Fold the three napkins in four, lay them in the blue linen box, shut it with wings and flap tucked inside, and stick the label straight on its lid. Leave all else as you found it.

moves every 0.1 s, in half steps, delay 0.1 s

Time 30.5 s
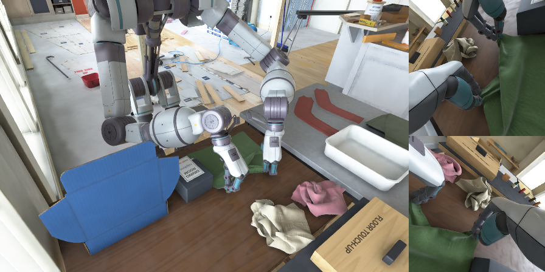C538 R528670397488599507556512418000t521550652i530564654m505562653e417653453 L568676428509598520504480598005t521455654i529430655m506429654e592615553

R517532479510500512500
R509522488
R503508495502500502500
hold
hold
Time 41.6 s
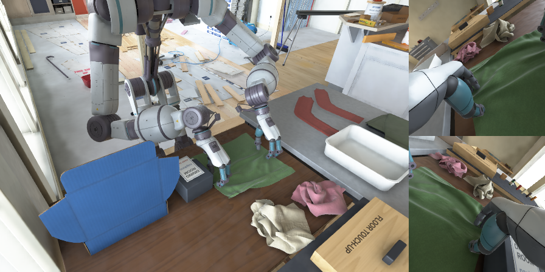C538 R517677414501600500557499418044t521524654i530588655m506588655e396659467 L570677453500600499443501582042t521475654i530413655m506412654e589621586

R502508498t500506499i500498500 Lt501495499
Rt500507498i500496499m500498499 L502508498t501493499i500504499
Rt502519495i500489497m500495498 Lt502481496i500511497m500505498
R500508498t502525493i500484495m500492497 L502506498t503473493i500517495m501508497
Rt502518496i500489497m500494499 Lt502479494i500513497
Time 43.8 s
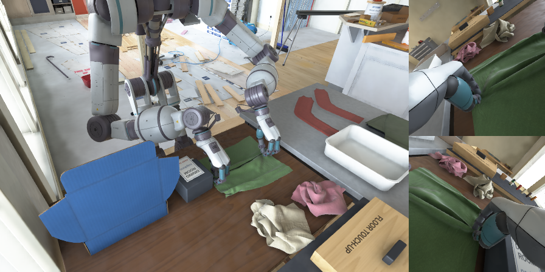C538 R517677414501600499557499418000t522551650i530568652m506568651e396660467 L571678452501600499443502582000t521449650i528432652m506434650e589622587

Ri499481493m500493498 Lm501505499
R500508498t504525489i500481492 L500508500t504476489i498519492m500506498
Ri499481492m500493498 Lt504475489i498520492m500507498
Ri498481492m500493497
Rt504525489 Lt504474488i498520491
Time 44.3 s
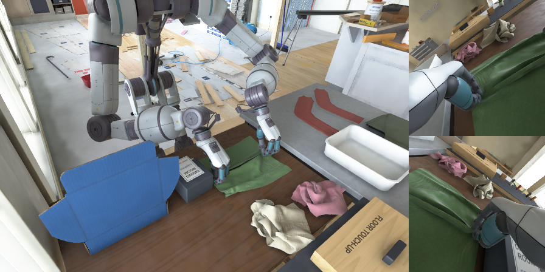C538 R517677414501600499557499418000t522551650i532567653m506566652e396659467 L571677452501600498443502582000t522447650i533436653m506435652e589622587

Rt504526489i498480492 Lt504477489i495517492m500508496
Ri501480491
Ri501479491m501493497
Rt505527488 Lt506477490i498519491
Ri494482492m501493497
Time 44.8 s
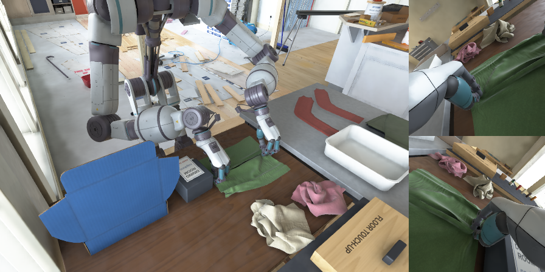C538 R517677414501600499557499418000t521553650i537562652m506566652e396659467 L570677452501600498443502582000t519444649i531437653m505435653e588622587

Ri491487494m500492497
Lm501509496
R498508498i494484493 Lt506477489
Ri497482491m501491496
R497506497t507526489i498481491 L504506501t507476489i499520491
R498500498 L504500501m502509496
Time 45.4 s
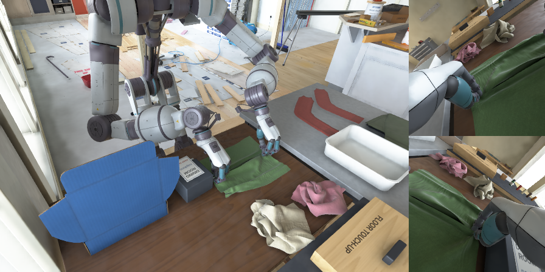C538 R517677415501600499557499418000t518554650i531564653m505566653e396660467 L570677452501600498443502582000t519443650i530437654m505435653e588622587

R498490498 L504490501i499521490
R501482496500500502500t508526488i500479490m501489495 L504482501502500500500m502510495
R500474498t508527488 L502472500t507475488
R502470500 L498470500502500500500i498521490
R500470502502498502500i498479490 L498470498m500510495
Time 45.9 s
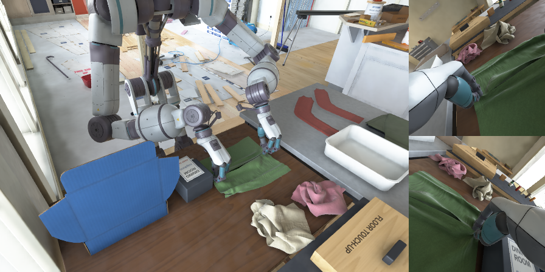C538 R517674414501600499557499418000t518554651i531565654m505567654e397659466 L571674452500600499443501582000t519443650i532437654m507435654e589621586

R500478500t507527487 L500478498502500500500
R500492500
hold
Ri499479490 Lt507477488
R500498500 L500498500t506483491i500517492m501507496
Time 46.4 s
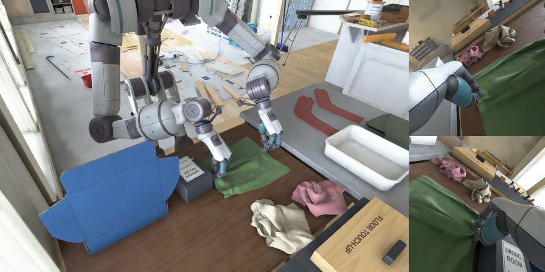C538 R517670414500600500557500418000t517554651i530564654m504567654e399659464 L571670452500600500443500582000t518442650i530436654m505435654e590619585

Lt504490495i500512495m500505498
Lt503497498i499506498m500502499
Lt501505501i496497501m499500500
L500502500t501508502i500497502m499498501
L501504496t501515503i501489503m499490502
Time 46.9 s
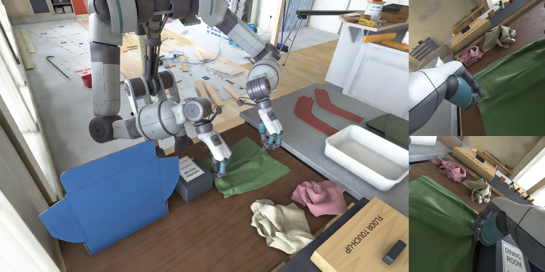C538 R517669414500600500557500418000t518554651i531564654m504567654e399659464 L571669452500600500443500582000t518444649i532438654m505435654e590619585

L502506492t501528503i502478503m498478502
L503506488t501531502i501469501m500472501
L503506488502500502500t501524501i500476500m501480500
L502506490t501512500i498485498m502488499
L503506495i497495498
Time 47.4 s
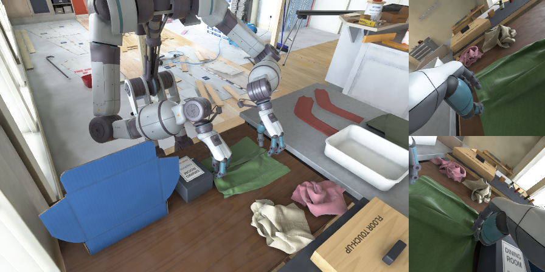C538 R517669414499600500557500418000t518554651i531564654m504567654e399659464 L571670450500600500443499582048t520477653i533408657m504408656e590620583

L500506498
L500506500m501500500
L500508500502500500500t501499501
L500508500i500501500
L500510500i499501500
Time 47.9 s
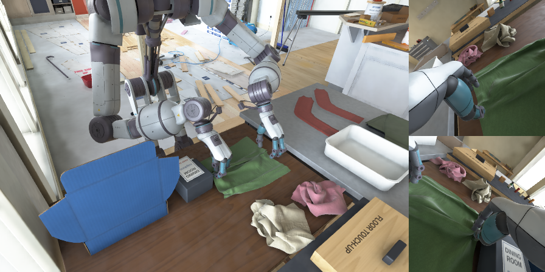C538 R517669415500600500557500418000t518554651i531564654m504567654e399659464 L571672449499600501443498582057t520481653i530403655m506404655e590621582

L500510500
L500510500
L500510500
L500512500
L500512500
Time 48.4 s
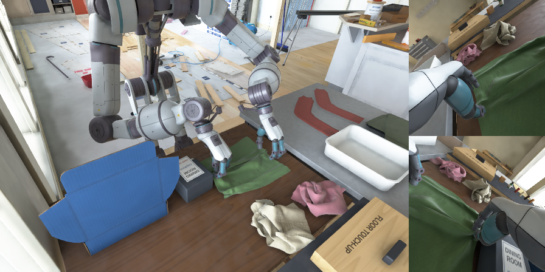C538 R517669414499600500557500418000t518554651i531564654m504567654e399659464 L571674449499600502443498582055t521480653i530404655m506404655e589622582

L500512500
L500512500
hold
hold
hold
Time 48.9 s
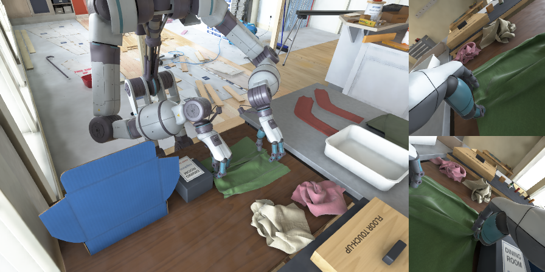C538 R517669414499600500557500418000t518554651i531564654m504567654e399659464 L572677449499600502443498582055t521480653i530404655m506404655e588623582

L500502500
L500504500
L498506500
L498508502
hold
L500508502i501500500
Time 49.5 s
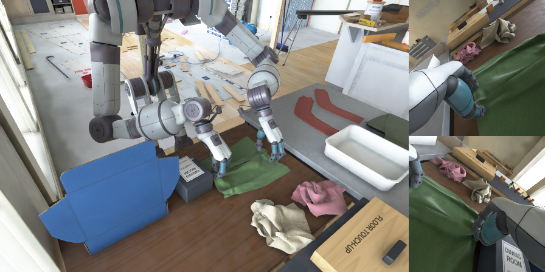C538 R517669415500600500557500418000t518554651i531564654m504567654e399659464 L572677449499600501443499582055t521480653i529404655m506404655e588623583

Lm500501500
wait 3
L498506500t500498500i500502500m500502500
Lt500495500i500505500m500505500
Lm500505500
Lt500495500i500505500m500505500
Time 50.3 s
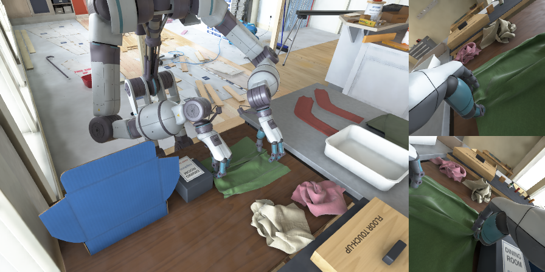C538 R517669415499600500557500418000t518554651i531564654m504567654e399659464 L572677449500600501443499582050t521477653i530406655m506408655e588623583

Lt500496500i500505500m500505500
Lt500496500i500506500m500505500
Lt500496500i500506500m500505500
L500508502t500496500i500506500m500505500
Lt500495500i500506500m500505500
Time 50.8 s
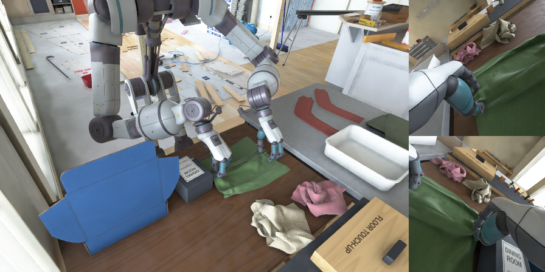C538 R517669415500600500557500418000t518554651i531564654m504567654e399659464 L572677449499600501443499582038t521471653i530410655m506415655e588623583

Lt500495500i500507500m500505500
Lt500495500i500507500m500505500
L497506503t500495500i500508499m500505500
Lt500495500i500508499m500505500
Lt500495500i500508500m500505500
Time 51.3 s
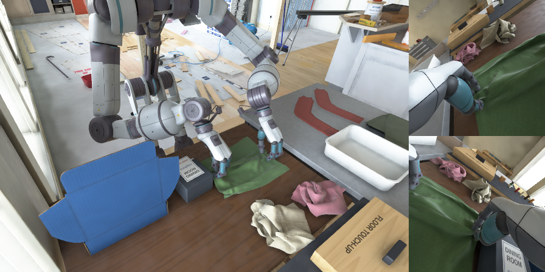C538 R517669415499600500557500418000t518554651i531564654m504567654e399659464 L571677449499600501443499582023t521464654i530418655m506423655e588623583

L500506500t500495500m500505500
Lt500495500i500506500m500505500
Lt500495500i500508499m500505500
Lt500495500i500508499m500505500
Lt500494500i500507500m500505500
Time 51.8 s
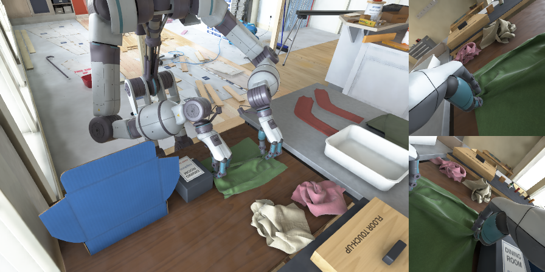C538 R517669415500600500557500418000t518554651i531564654m504567654e399659464 L572677449499600501443499582008t522457654i530427655m506430655e588623583

Lt500494500i500506500m500506500
L500508502i500507499m500506499
Lt500497499i500503499m500506499
L500508502t500490497i500507498m500503499
Lt500486496i500509497m500503498
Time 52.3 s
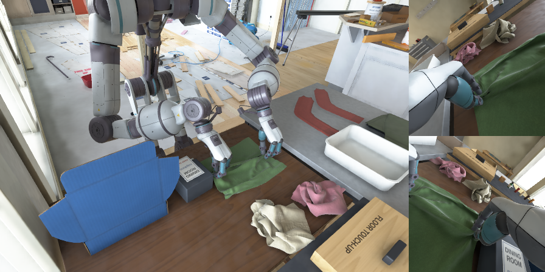C538 R517669415500600500557500418000t518554651i531564654m504567654e399659464 L572677449499600501443499582003t522457655i530430656m506436655e588623583

Lt500484496i500511497m500503498
L500506502
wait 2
L500508500t500487496m500503499
hold
L500506500i499508497
hold
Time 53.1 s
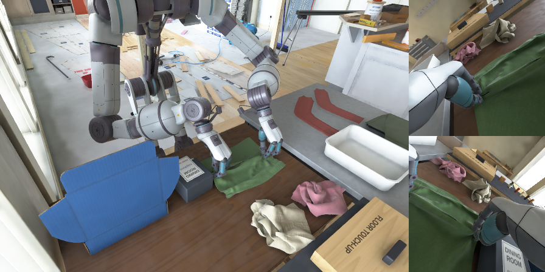C538 R517669415500600500557500418000t518554651i531564654m504567654e399659464 L571677449499600502443498582000t522453654i530434655m505437654e588623583

Lm501503499
hold
L500508500
hold
hold
L500506502
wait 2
L500506500
L500500500
L500494502
L500486502498500500500
L497478503
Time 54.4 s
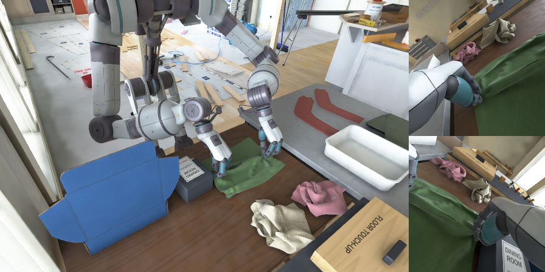C538 R517669415499600500557500418000t518554651i531564654m504567654e399659464 L571676449499600502443498582000t522452654i529434655m506438654e588623583

L497472503498498500500
L497468503498498500500
R500494500 L497466503
R500486500 L499468504
R500476500 L499472504
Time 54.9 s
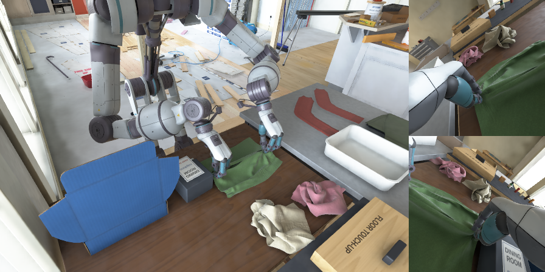C538 R517669414499600500557500418000t518554651i531564654m504567654e399659464 L571669450500600500442500582000t522452654i529434655m506439654e589621583

R500472500 L497474503
R502472500 L497478503
R502476500 L498482502
hold
R500496500
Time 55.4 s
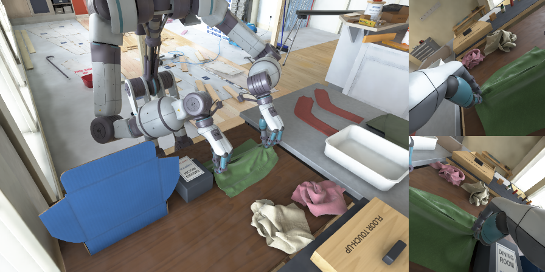C538 R518663415500600500557500418000t518554651i531564654m504567654e402658462 L570663451500600500442500582000t522452654i529434655m506439654e591619583

R500500500
hold
hold
R500486502500502498500 L501486504500502500500
R499472504 L501470506e514482503
R499462506 L503460507500502500500
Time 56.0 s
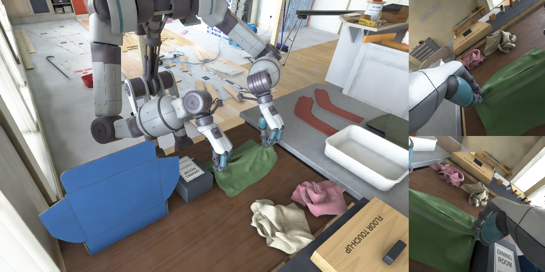C538 R518660415500600500557500418000t518554651i531564654m504567654e402658462 L570661451500600500443500582000t522452654i529434655m506439654e591619583

R498464508500502500500 L501462506500502500500
R498464508500504500500 L501462504500504500500
R498464508 L502460502
R498462510500504500500 L502460500500504500500
R497460512500504500500 L502460500500504500500
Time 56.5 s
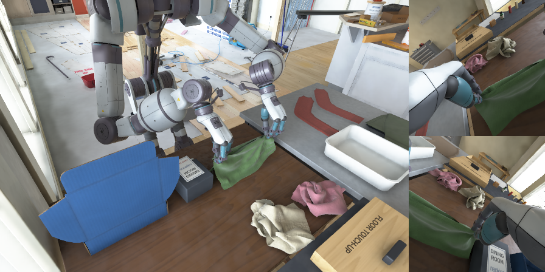C538 R517651417501600500555499417000t518554651i531564654m504567654e406657460 L571651453500600500445500583000t522452654i529434655m506439654e594615584

R497458514502510500500 L503456497500510500500
R496454518502516502500 L506454491500518500500
R495450521500522502500e544494496 L512450484500522500500
R495450523500524502500e544494494 L517450479500522500500
R496462518500518500500 L515460481500518500500
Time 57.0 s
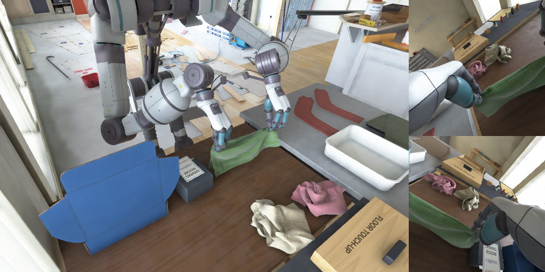C538 R516640421501600500544499410000t518554651i531564654m504567654e414657459 L572640451500600500456501590000t522452654i529434655m506439654e597609582

R497478512502512502500 L507478485500512500500
R498486508500508502500 L505486489500508500500
R506482510498506500500e545514547 L507486489500506500500
R508478508498506498500e579534612 L508486490500506502500
R502484511500508500500e607538661 L508488492500508502500
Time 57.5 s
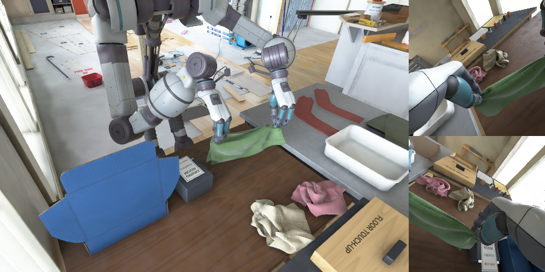C538 R516634424502600500536499407000t518554651i531564654m504567654e421657461 L574634447501600500465500594000t522451654i529434655m506439654e600606579

R491492512501512504500e590524639 L509486488500512500500
R486492517499518504500e558508587 L513484480500518500500
R486488515500524502500e546500561 L513484470500522500500
R489490514500526502500e549498566 L512490466500524500500
R493494515500526502500e552494571 L510492465500526500500
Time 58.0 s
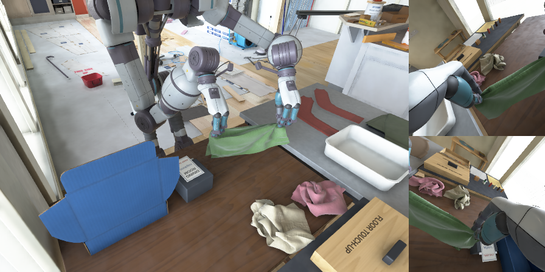C538 R514630427502600501522500402000t518554651i531564654m504567654e441662489 L577631442500600500478500598000t522451654i529434655m506439654e601603577

R494496517499526504500e545494565 L507494467500526502500
R494496517500526502500e538492558 L502494466500524502500
R495494515500524502500e534490551 L496494462498524500500
R493496513500524502500e531490546 L492496461498524500500
R493498511500524502500e528490541 L490498461500522500500
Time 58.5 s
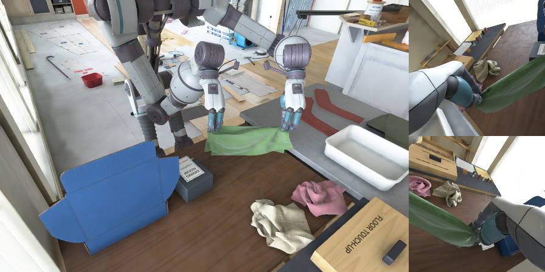C538 R512629431501600501501501400000t518554651i531564654m504567654e452660505 L577629433500600500500500600000t522451654i529434655m506439654e602602569

R496498509500522502500e527490537 L490500461500522500500
R496498509500520502500m502489495e523490534 L490496461500520500500i500508497
R496498509500520502500e522490531 L488498462500520500500
R496498509500520500500e520490529 L486498462500518500500
R496498507500518500500e519490527 L486500464500518500500
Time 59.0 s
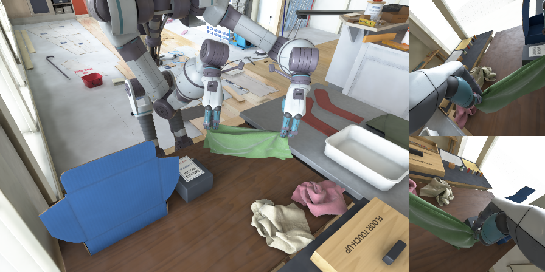C538 R511628434500600500482500402000t518554651i531564654m505566654e459657514 L575628423500600500518500598000t522451654i530434655m506439654e601602558

R497500505500518500500e517490524 L486500464500518500500
R497500503500518502500 L486498464498518500500
R497500503500518502500e515492518 L483500465498516500500
R498502502498514500500 L488500473500512500500
L493498484500508500500
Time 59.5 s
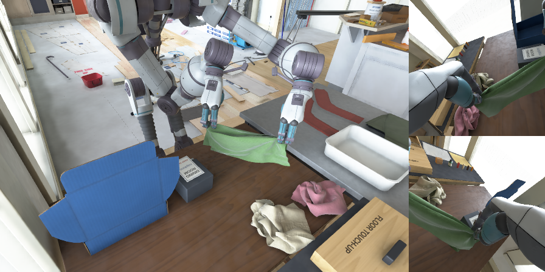C538 R510628435500600500467500406000t519554651i531564654m505566654e463655520 L571628415501600500533500595000t521451654i530434655m506439654e599602548

R500500502
hold
hold
hold
hold
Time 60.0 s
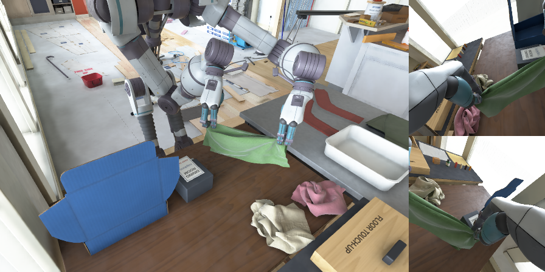C538 R510628435501600499465500406000t519554651i531564654m505566654e463654521 L570628414501600500535500594000t521451654i530434655m506439654e598602545

hold
hold
hold
hold
hold
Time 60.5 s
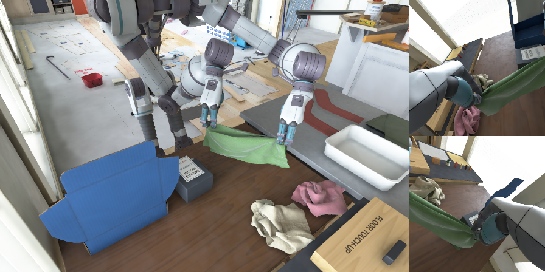C538 R510628435501600499466500406000t519554651i531564654m505566654e463654521 L570628413501600500535500594000t521451654i530434655m506439654e598602545

hold
hold
hold
hold
hold
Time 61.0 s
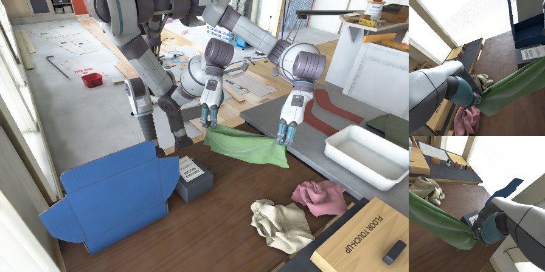C538 R510628435501600499466500406000t519554651i531564654m505566654e463654521 L570628413501600500535500594000t521451654i530434655m506439654e598602545

hold
hold
R497510493502500500500 L497512493
R496522489e486510491 L497524487
R495530487e475516484 L495534485
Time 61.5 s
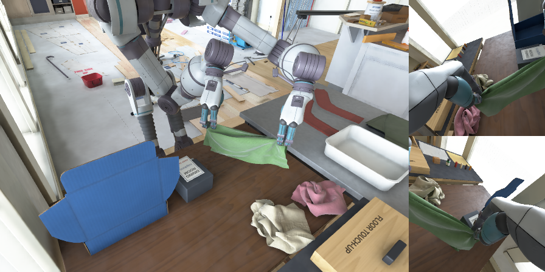C538 R510629435501600500466500406000t519554651i531564654m505566654e463654521 L570629413501600500535500594000t521451654i530434655m506439654e598602545

R494530488500500502500e471516481 L495530487
R496528491e472514486 L496528491500500500500
R497528495e472512488 L497528493
R498528498e472512490 L499530496
R500528498e474512490 L499528496
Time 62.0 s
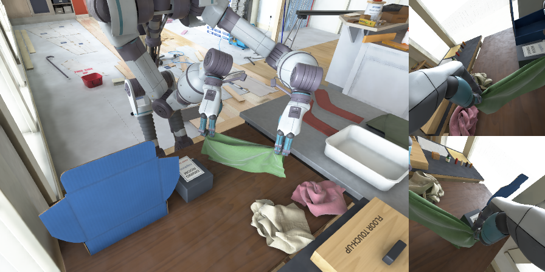C538 R509637432500600500466500406000t519554651i531564654m505566654e457658517 L569637410500600500535500594000t521451654i530434655m506439654e596606543

R500528498e474512490 L500528500500498502500
R500528500e474512490 L500528502
R501524506498500502500e471510491 L503524507498500502500
R503526513495500503500e466512495 L503526513496500501500
R507524522493500503500e466512496 L508524520493500503500
